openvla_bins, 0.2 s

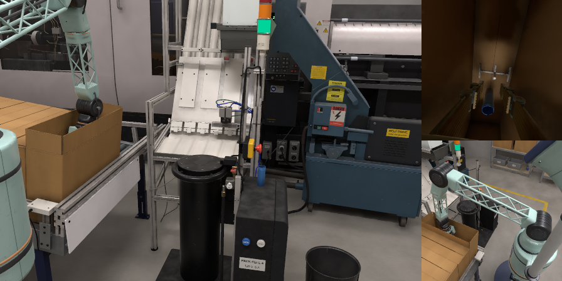R -589 183 1565, -18 98 8, 97 19 -14, 52. Base. Camera 1268, 2 -95 -30

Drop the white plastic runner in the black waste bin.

130 137 145 137 131 126 75 128 128 128
